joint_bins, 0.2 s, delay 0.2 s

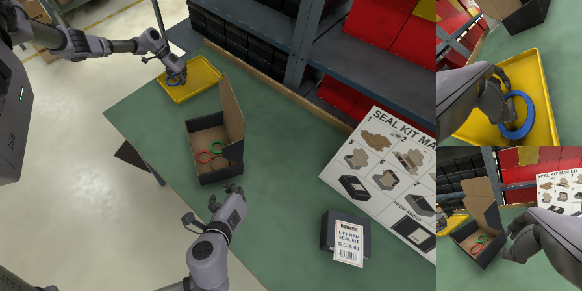R joints -3 23 95 -103 61 165, 432 -149 177, -13 70 -70, 96 28 10, 29, tips 15 25 124, 23 70 125, 5 69 125, -13 69 122, -33 70 109. L joints 3 42 44 -84 61 78, 402 501 9, 3 -3 -100, -70 71 -5, 14, tips 15 -26 109, 23 -66 110, 5 -44 74, -11 -40 66, -27 -38 60. Torso joints 617. Base. Camera 400 -399 841, 9 52 -85, 96 -27 -6

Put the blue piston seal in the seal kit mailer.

128 128 128 128 128 128 79 128 128 128 128 128 128 128 128 128 128 128 128 128 128 128 128 128 128 128 128 128 37 128 127 128 128 129 128 128 128 128 128 128 128 128 128 128 128 128 128 128
